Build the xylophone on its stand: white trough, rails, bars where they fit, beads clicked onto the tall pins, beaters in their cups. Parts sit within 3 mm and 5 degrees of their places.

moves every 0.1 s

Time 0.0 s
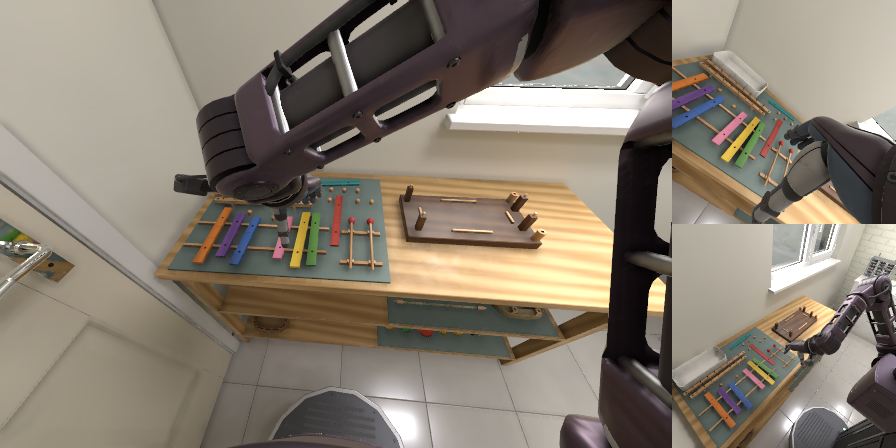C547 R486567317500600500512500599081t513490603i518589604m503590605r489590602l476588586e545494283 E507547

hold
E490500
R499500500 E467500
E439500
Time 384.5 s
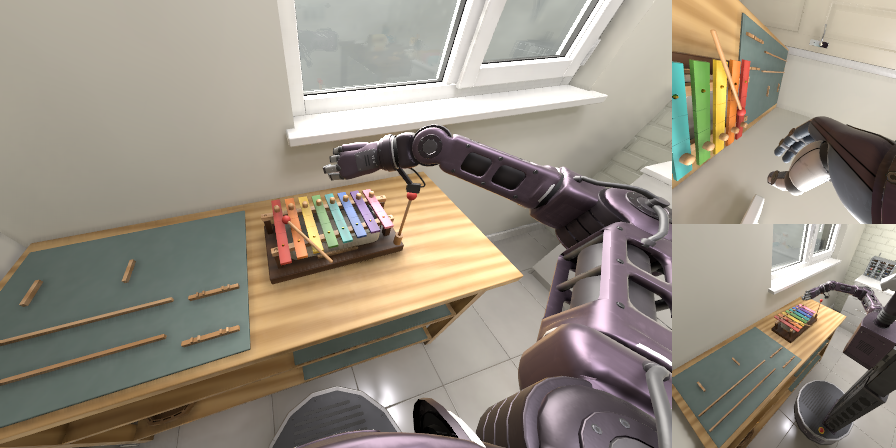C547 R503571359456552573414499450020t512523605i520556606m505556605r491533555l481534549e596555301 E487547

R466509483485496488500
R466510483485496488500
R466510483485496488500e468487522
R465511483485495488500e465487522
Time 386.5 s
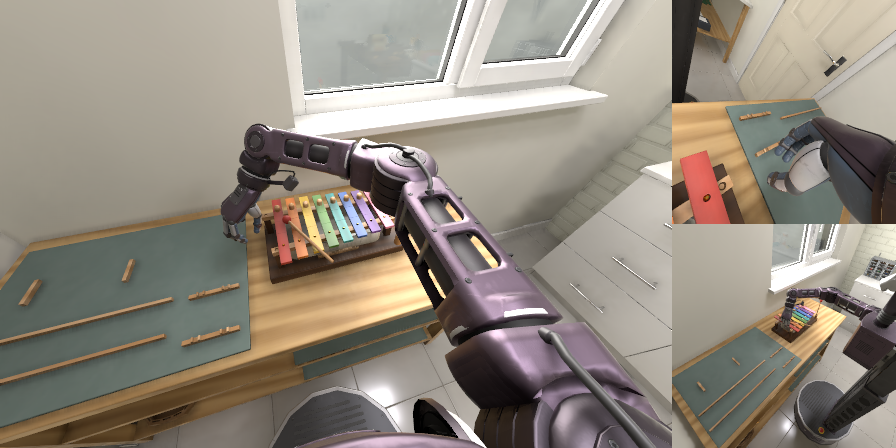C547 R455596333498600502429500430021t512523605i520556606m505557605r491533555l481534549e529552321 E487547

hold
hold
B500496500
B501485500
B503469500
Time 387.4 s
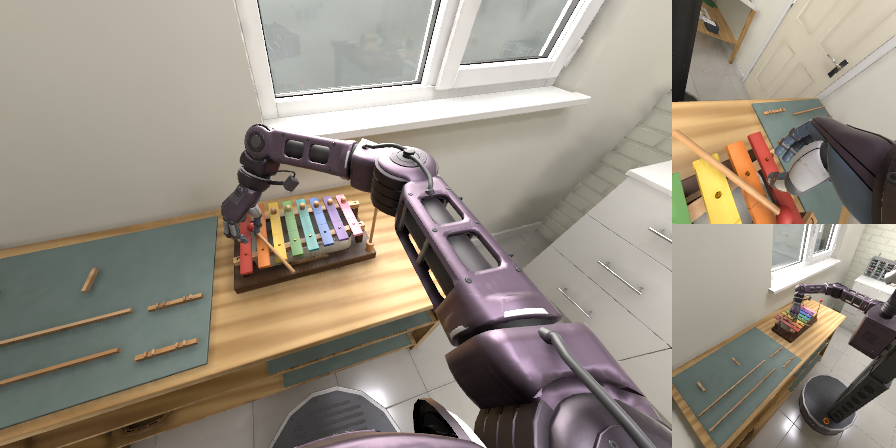C547 R455596333498600502429500430021t512523605i520556606m505557605r491533555l481534549e526552320 E487547

B503467500
B501484500
hold
hold
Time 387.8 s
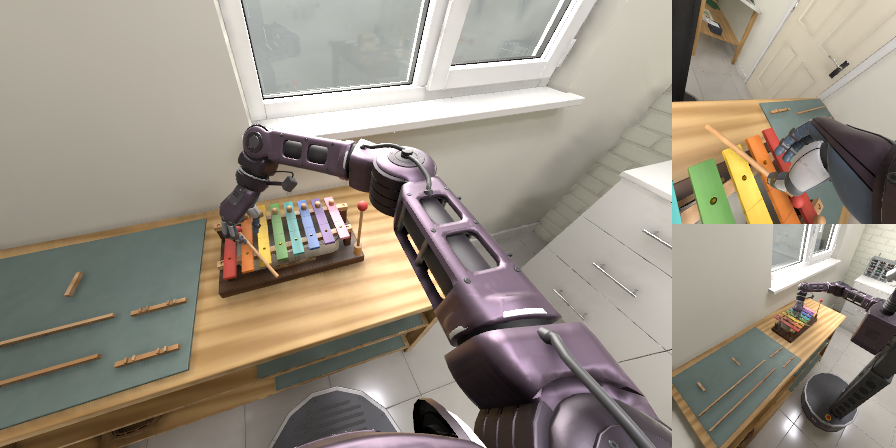C547 R454596333498600502429500430021t512523605i520556606m505557605r491533555l481534549e528552321 E487547

hold
hold
hold
hold
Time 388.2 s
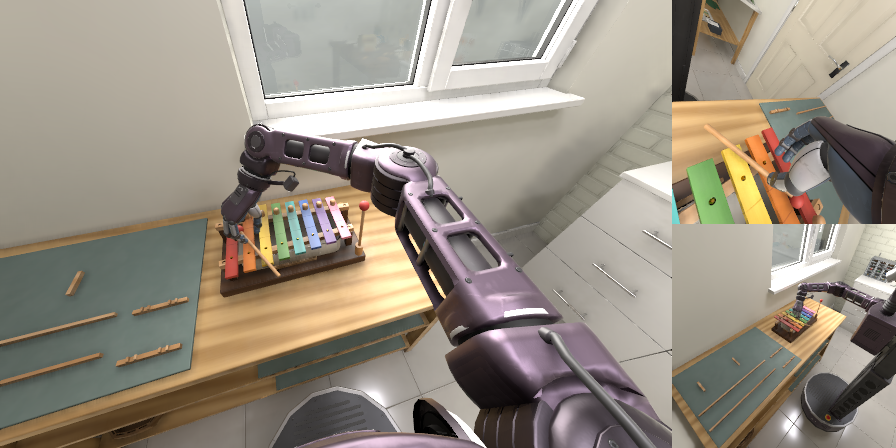C547 R455596334498600502429500430021t512523605i520556606m505557605r491533555l481534549e529552321 E487547

hold
hold
hold
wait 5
R498506501
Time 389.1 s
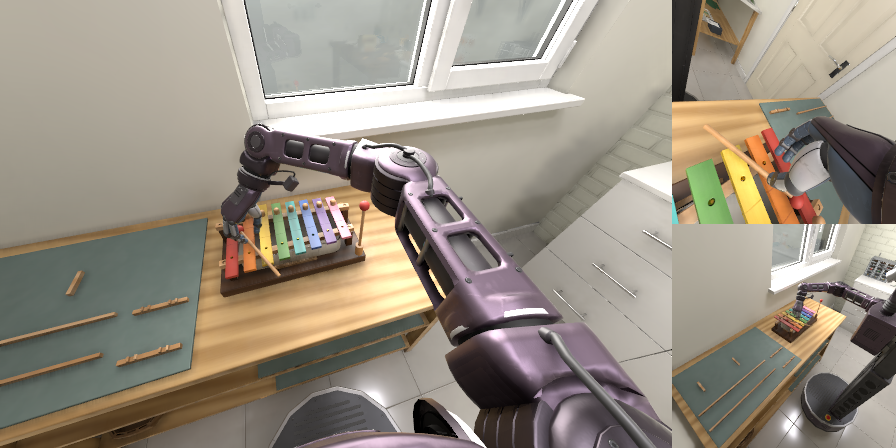C547 R455596334498600502429500430021t512523605i520556606m505557605r491533555l481534549e529552321 E487547

R497514503
R496521504
R496523504500501500500
R497519502
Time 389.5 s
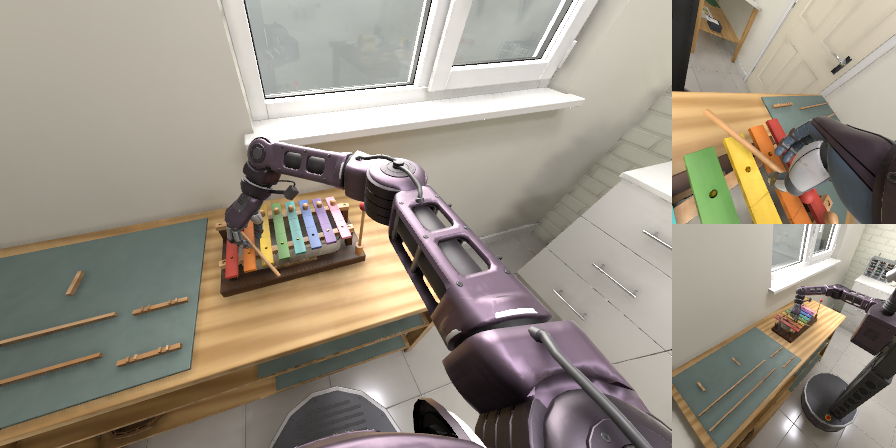C547 R454604335498600502428500430021t512523605i520556606m505557605r491533555l481534549e527556321 E487547

R499513500
R500506499
hold
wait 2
R498500498t500507500i500494500m500495500l501499501
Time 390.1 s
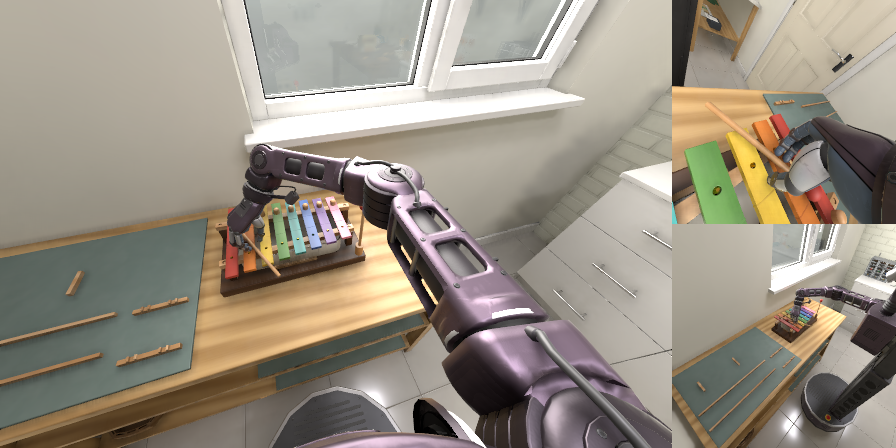C547 R454607336498600502428500430021t512523605i520556606m505557605r491533555l481534549e526558321 E487547

R497501497
R497501497t500507500i500493500m500495500
Rt500504500i500495500m500494500
Rt500504499i500497499m500498499
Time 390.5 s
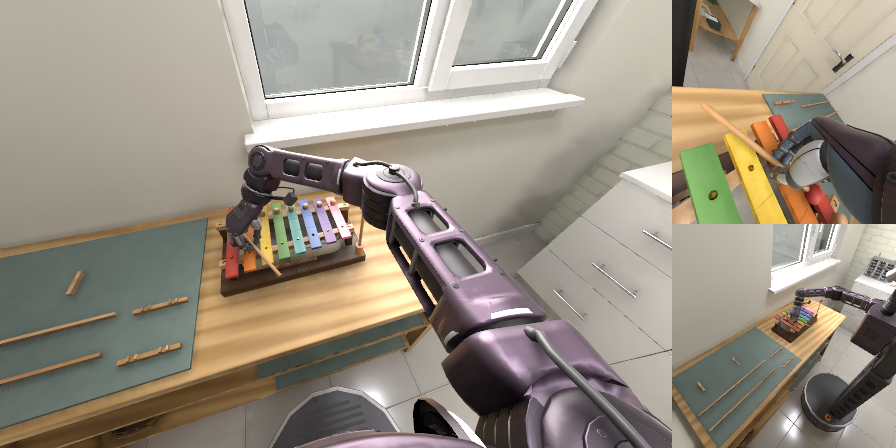C547 R453607335498600502428500430008t512530605i520549606m505551606r491533555l482533550e526558321 E487547

Rt501509497i499495498m500496498r500501498l500500498
Rt501508497r500500497
hold
Rt501507498m500497499r500500498l501500498
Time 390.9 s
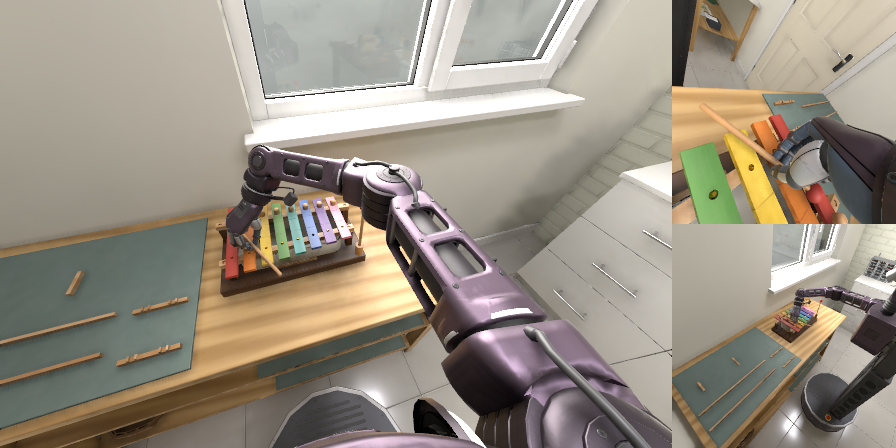C547 R453607335498600502428500430004t513532604i520548605m505549605r492534553l482533548e526558321 E487547

R499498499r500500498
R500492499r500500498l501501498
R500484499r500500498l500500498
R505474503503500503500e512484503
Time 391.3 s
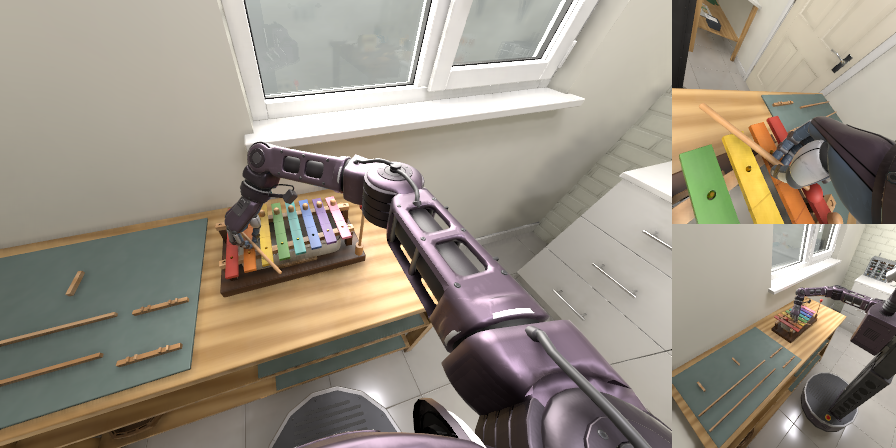C547 R453604335498600502428500430004t513532604i520548605m505549605r492533551l482533546e526557321 E487547

R511467507506500506500e523480505
R520464514510500510500r500501498l500501499
R526466518513499513500
R529471521515499515500
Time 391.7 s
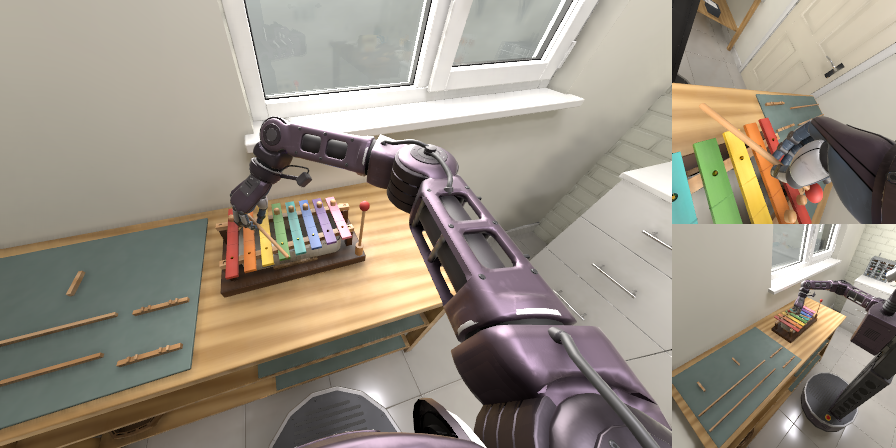C547 R459592341486598514428500430004t513532604i520548605m505549605r492534549l482534544e539551322 E487547

R529474521515499515500
R528477520515500515500
R527479521515500515500e542502494
R527481521515499515500e541504491
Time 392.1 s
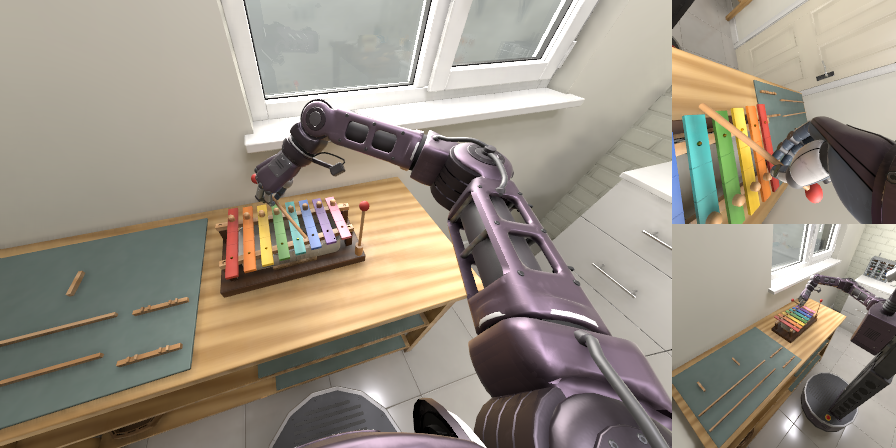C547 R470582350466588533429499430004t513532604i520548605m505549605r492534549l482534544e556551321 E487547

R528483521515499515500e537507491
R528485521515499515500
R528486521515500515500
R527489521515500515500
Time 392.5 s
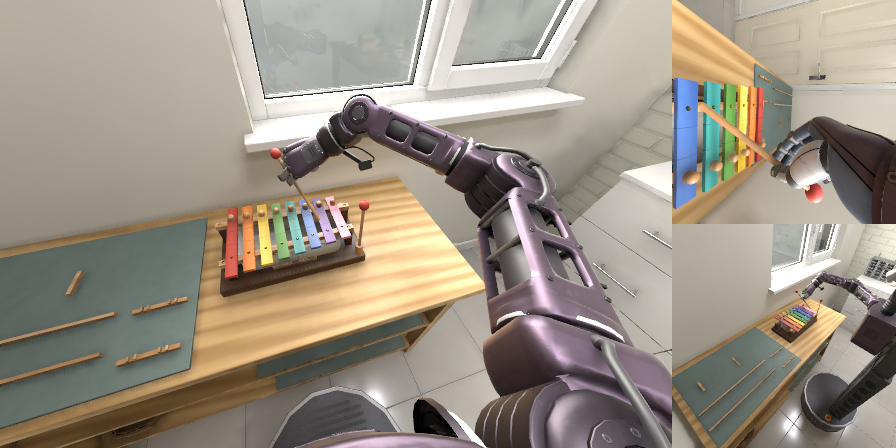C547 R480575359449571549430499429004t513532604i520548605m505549605r492534549l482534544e569554317 E487547

R527490522516500516500
R527492522516499516500
R527495522515499515500
R527499522515500515500e514522489
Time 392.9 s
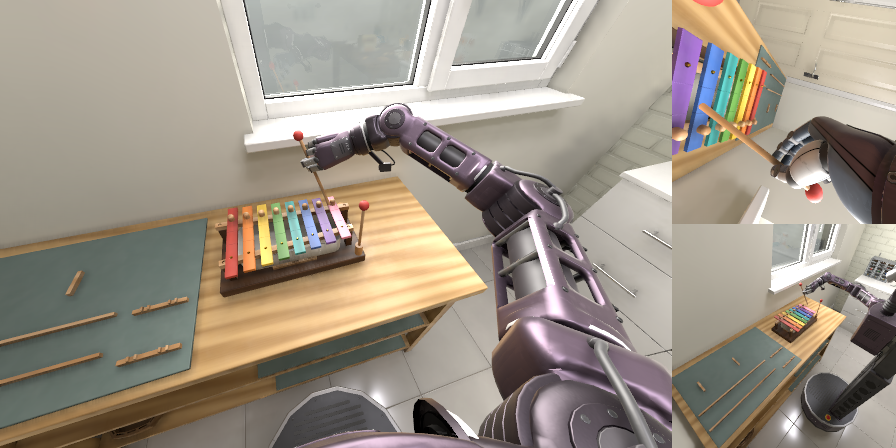C547 R491571368436547561431499428004t513532604i520548605m505549605r492534549l482534544e578563313 E487547

R527502522516500515500e511523489
R527507522516500516500e505529490
R526513522515499515500e495536492
R523524521514499514500e486542493
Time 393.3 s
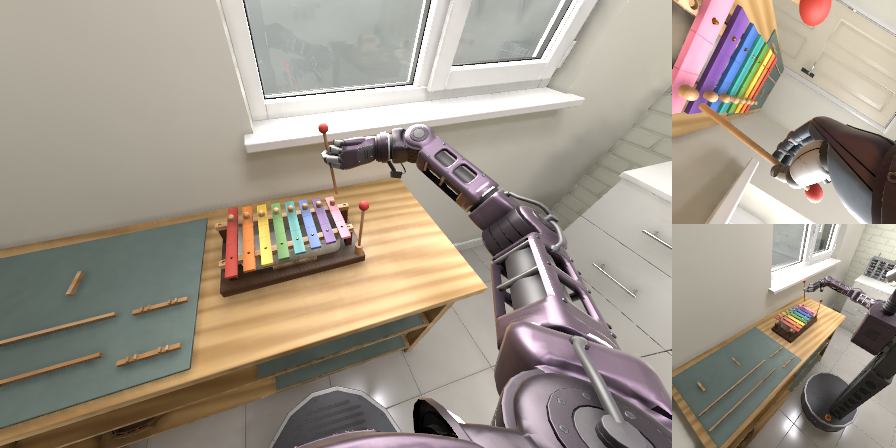C547 R501573378429520567431499427004t513532604i520548605m505549605r492534549l482534544e579574309 E487547

R521533519513500512500e480541494
R514536512509501509500e480535494
R508532506506501505500e482526495
R502525502503500502500e487516497
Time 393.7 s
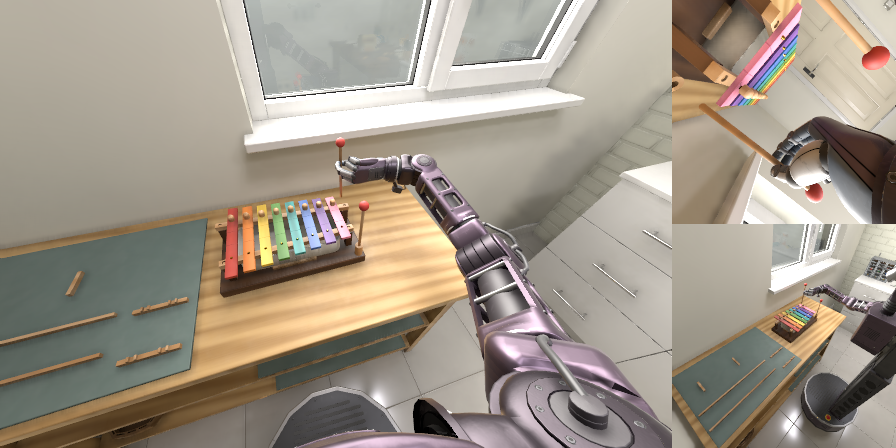C547 R508585383427501568432500427004t513532604i520548605m505549605r492534549l482534544e572587307 E487547

R500517500e491510499
R499509500
R499503499
hold
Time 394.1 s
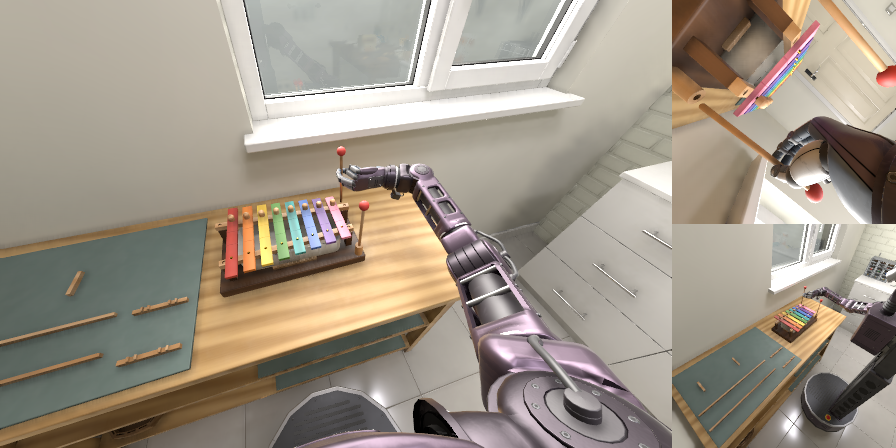C547 R508590384427500568432500427004t513532604i520548605m505549605r492534549l482534544e570590307 E487547

hold
hold
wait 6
R498503497500500501500
R498507496t500507498m500496498r500501499
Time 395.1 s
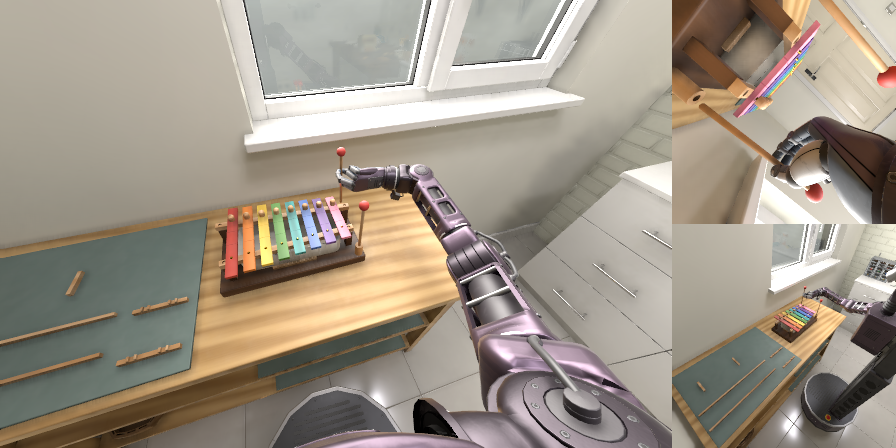C547 R508591383427500568432500427004t513532604i520548605m505549605r492534549l482534544e570590307 E487547

R498509497499500500500
R499508498
R499505499e495505498
Re496504499
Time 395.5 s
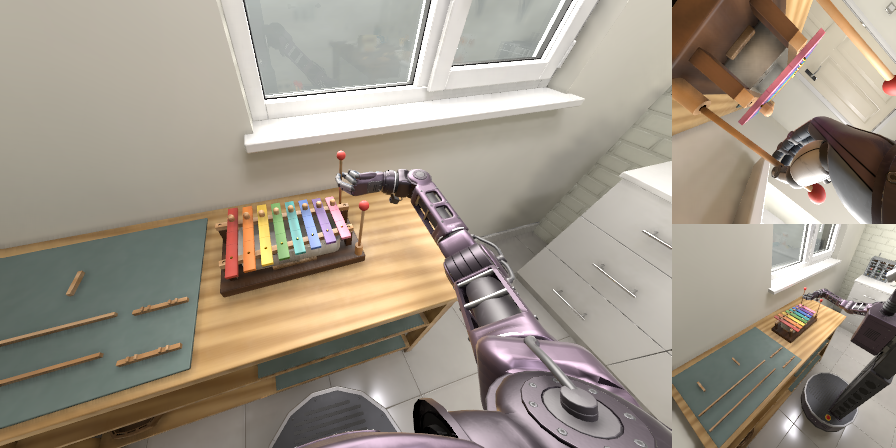C547 R508593383427500568432499427004t511532604i520548605m505549604r492535548l482534544e569592306 E487547

hold
hold
Rt503507498
hold
hold
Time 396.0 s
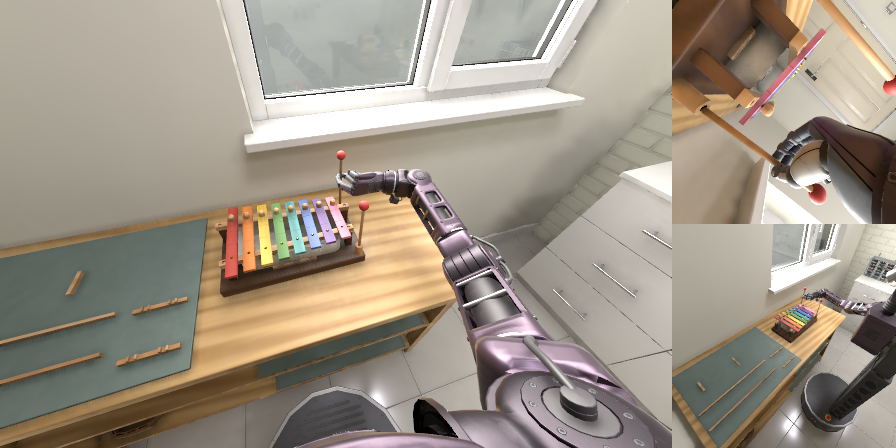C547 R508593383427501568432499427003t512532604i520547605m505548604r492535548l482534544e568592306 E487547

R499497499
R499495499
R499494499
R500495499
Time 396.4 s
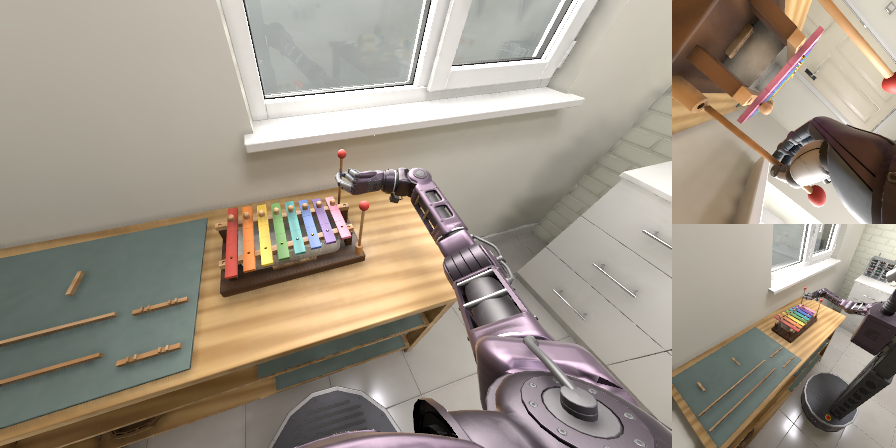C547 R508592383427501568432499427004t513532605i520548605m505548604r492535548l482534544e568592306 E487547

hold
hold
hold
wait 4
R501502499
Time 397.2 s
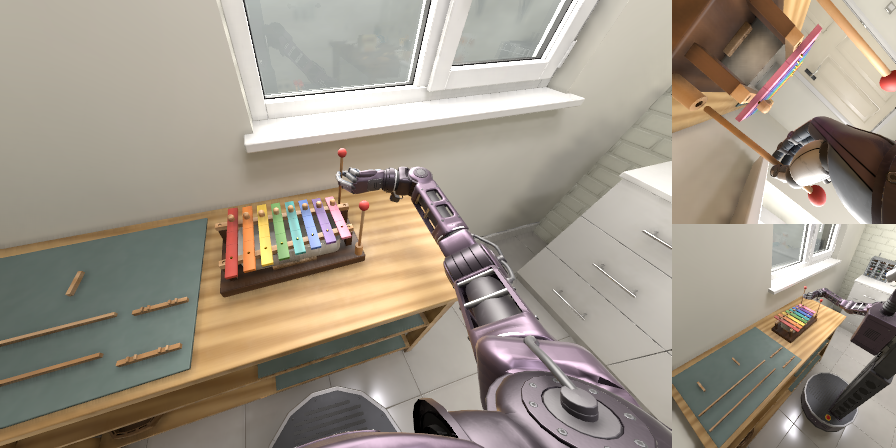C547 R508592383427501568432499427004t513531605i520548605m505548604r492535548l482534544e569592306 E487547

R502505499
R502506499
R500505499
hold
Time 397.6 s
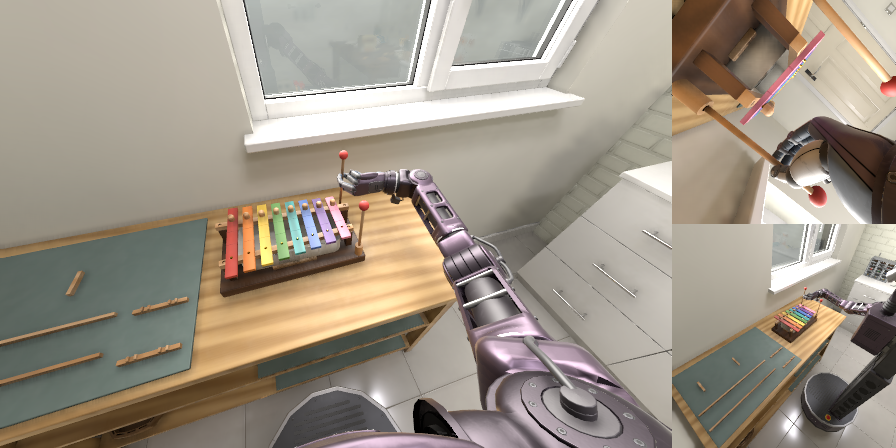C547 R509594383427500568432499427004t512531605i520548605m505548604r492535548l482534544e568592306 E487547

R499503499
hold
hold
hold
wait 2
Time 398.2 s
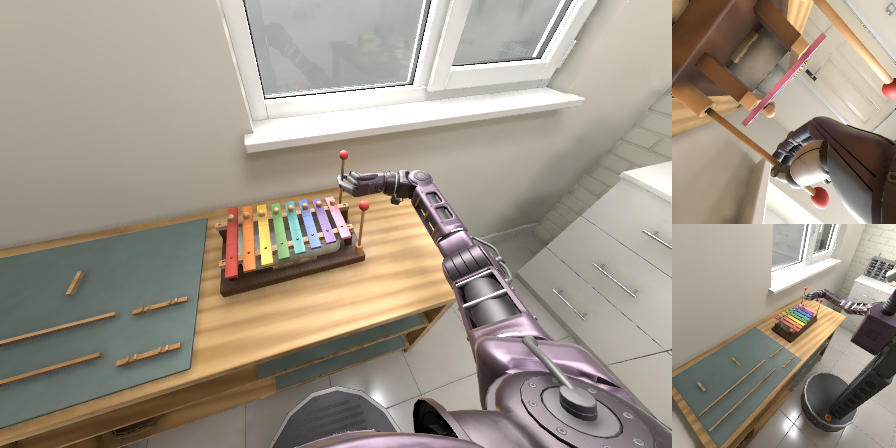C547 R509594383427501568432499427003t512532605i520548605m505548604r492535548l482534544e568593306 E487547

R499498499
R500496499t502508498i500498500m500498500
R500495499
R500495499
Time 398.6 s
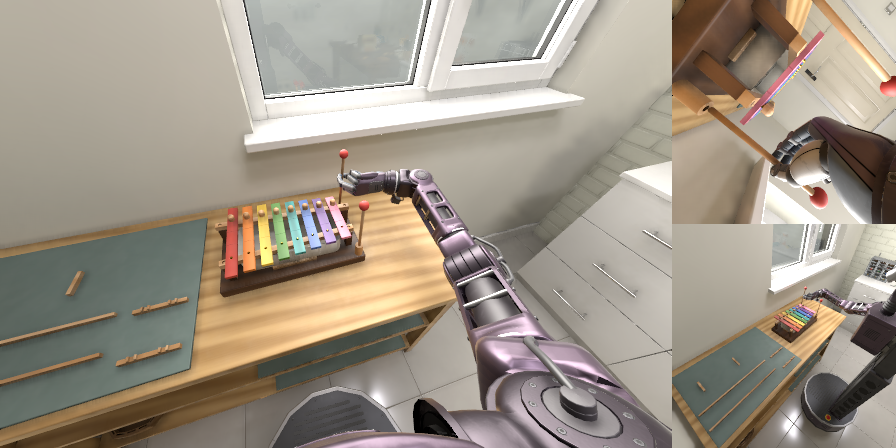C547 R509593383427501568432499427004t513532605i520549606m505549605r492535548l482534544e568592306 E487547

R499496499t500506498
Rt500504499m500498499r500500501
Rt500503499i499497499m500499499r500500502l500500501
Rt500502499r500500503l500500502
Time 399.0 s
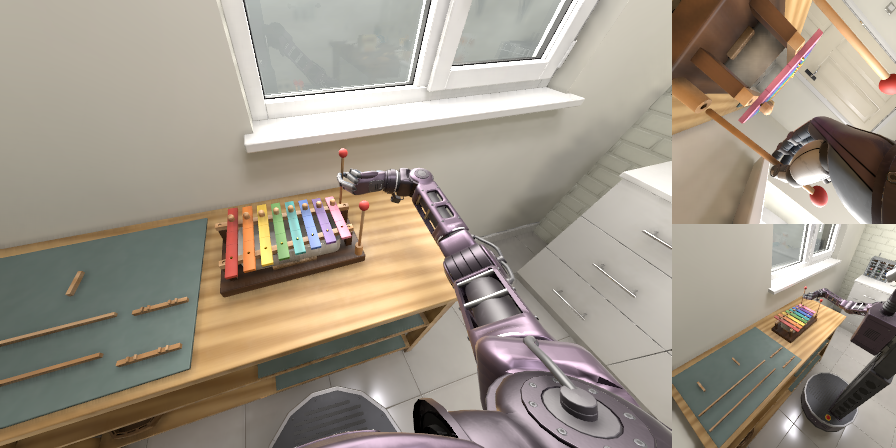C547 R509593383427501568432499427005t513531605i520549606m506549605r492535549l482534545e569592306 E487547

Rr500499503
Ri500498499l501499502
Rt501505499
Rt501508498i499496499m499497499
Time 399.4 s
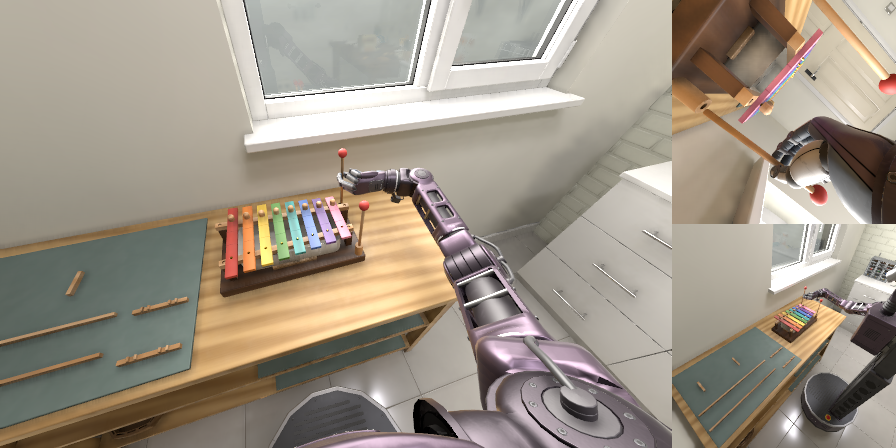C547 R509593383427501568432499427005t513531605i520548606m506549605r492534552l482533547e569592306 E487547

Rt501508497r500501498l500501499
Rl500500498
Rt501507498m500497499l500500498
R499500499499500499500r500500499l500501499
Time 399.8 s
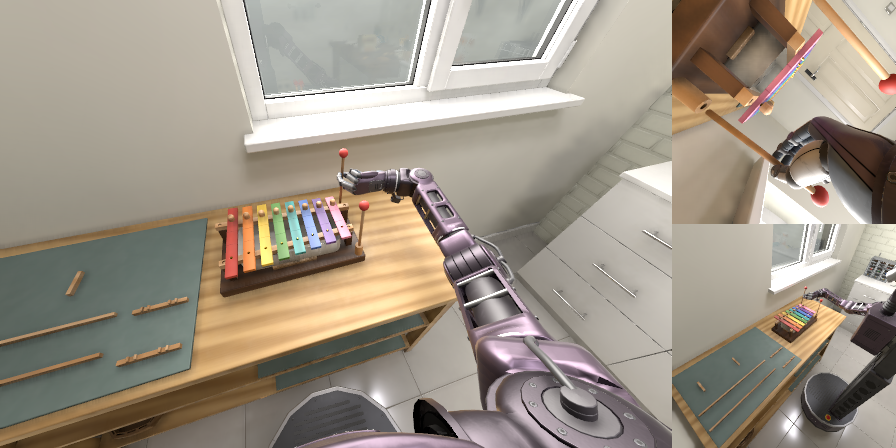C547 R509593383427501568432499427004t513532604i520548606m505549605r492535550l482533545e568592306 E487547

R499502498498500498500i499495498r500500499l500501499
R499504498498500498500
R499506498t501506498i500496499
R499505499i500497499m500498499
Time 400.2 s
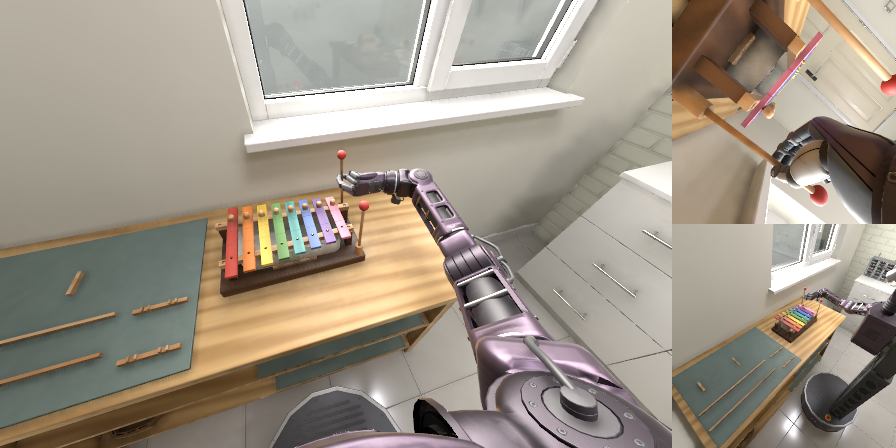C547 R509594383427504568432499427004t512531605i520548606m505549605r492535549l482534544e569592306 E487547

Rt501505498r500500501l500500501
Ri499498499m500499500
Rt502505499m500498500
Rt503508498i499496499m500497499
Rr500500499
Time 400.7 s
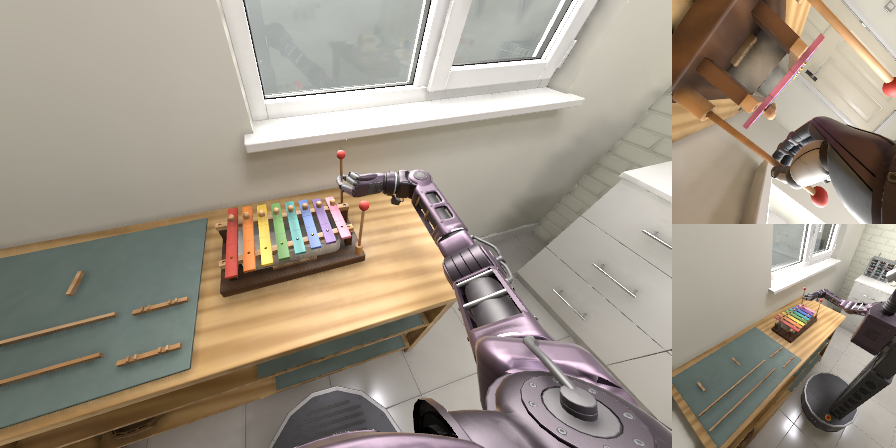C547 R509595383427504568432499427004t512532605i520548606m505549605r492535550l482534545e568592306 E487547

Rl500500499
Rt502506499i500497499
Rt502505499m500498499
Rt502504499i500498499m500499499r500500501l501500501
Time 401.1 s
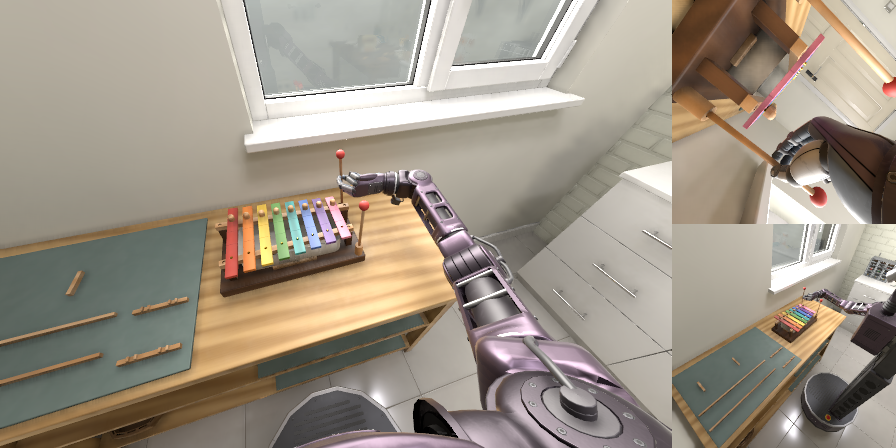C547 R509595383427504568432499427002t513533605i520547606m505548605r492535549l482534545e568592306 E487547

Rt502503499r500500502l501499502
Rt499497500i500501500m500500501r500500504l500499503
hold
Rr499500503
